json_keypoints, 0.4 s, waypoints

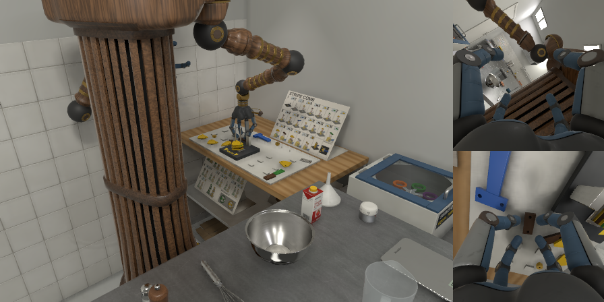R 609 -89 912, 0 -1 -100, -75 66 0, 51, tips 0 -35 179, 36 0 179, 0 35 179, -36 0 179. L 258 94 1388, -25 -92 30, 38 19 90, 138, tips 0 79 179, 78 0 179, 0 -79 179, -78 0 179. Base. Camera -1034 -995 1714, 76 48 -44, 52 -85 -2
{"right": {"points": [609.2, -88.3, 1031.7, 636.1, -112.6, 911.9, 582.8, -65.2, 911.5], "thumb": [0.0, -35.5, 179.2], "index": [35.6, 0.0, 179.0], "middle": [0.1, 35.3, 178.8], "ring": [-35.6, 0.4, 179.0]}, "left": {"points": [288.2, 203.9, 1351.3, 288.4, 108.8, 1458.9, 227.9, 78.3, 1316.3], "thumb": [0.0, 78.9, 179.0], "index": [78.2, 0.0, 178.7], "middle": [0.0, -78.6, 178.9], "ring": [-78.2, 0.0, 178.7]}, "base": [0.0, 0.0, 0.000]}

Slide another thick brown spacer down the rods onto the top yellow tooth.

{"right": {"points": [608.9, -89.7, 1007.4, 635.9, -113.0, 887.4, 582.8, -65.7, 887.4], "index": [36.0, 0.0, 179.1], "middle": [0.1, 35.5, 179.4], "ring": [-36.0, 0.4, 179.2]}, "left": {"points": [288.0, 204.0, 1351.3, 288.3, 108.9, 1459.1, 227.6, 78.3, 1316.2], "thumb": [0.0, 78.6, 179.0], "index": [78.6, 0.0, 178.7], "middle": [0.0, -78.5, 178.7], "ring": [-78.6, 0.0, 178.7]}, "base": [0.0, 0.1, 0.000]}
